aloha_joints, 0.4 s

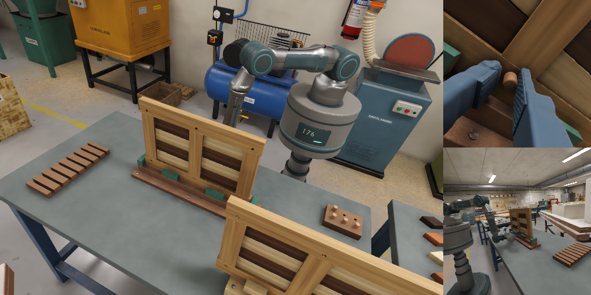R joints 47 80 93 -43 -86 163, 617 -375 848, 100 -6 2, -7 -93 37, 20. Torso joints 255. Base. Camera 1248 -82 1535, -74 -24 -63, -39 92 10
[0.813, 1.395, 1.625, -0.751, -1.500, 2.843, 0.23, 0.255, 0.000, 0.000, 0.000]

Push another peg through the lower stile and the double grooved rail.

[0.863, 1.377, 1.708, -0.798, -1.543, 2.798, 0.23, 0.255, 0.000, 0.000, 0.000]
